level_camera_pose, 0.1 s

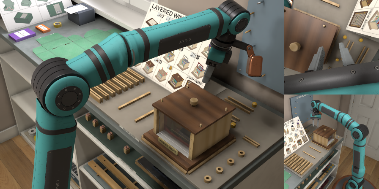R 214 669 1038, -23 97 6, 28 1 96, 37. Base. Camera 875, 0 58 81, 100 1 0
R554667510477597506528501596037 B500500500

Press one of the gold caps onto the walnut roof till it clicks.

R559680519468594509526500597037
